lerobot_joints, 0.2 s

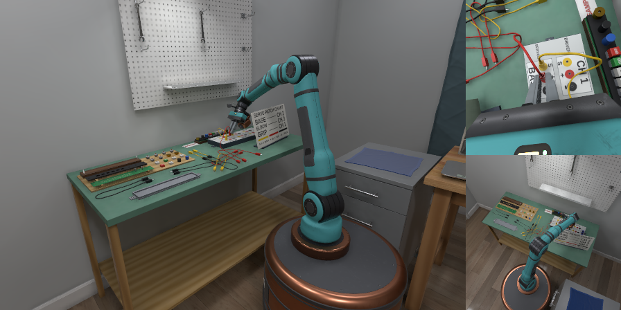R joints 18 15 99 33 79 61, 745 -98 828, 0 57 -82, 100 1 1, 10. Base. Camera -418 1000 1252, 68 -65 -34, -70 -72 -2
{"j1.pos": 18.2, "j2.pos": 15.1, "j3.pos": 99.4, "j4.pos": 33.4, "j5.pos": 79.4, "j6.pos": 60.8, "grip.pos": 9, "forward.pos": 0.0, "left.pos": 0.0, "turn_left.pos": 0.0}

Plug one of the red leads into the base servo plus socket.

{"j1.pos": 18.2, "j2.pos": 15.1, "j3.pos": 99.7, "j4.pos": 33.4, "j5.pos": 79.1, "j6.pos": 60.7, "grip.pos": 6, "forward.pos": 0.1, "left.pos": 0.0, "turn_left.pos": 0.0}
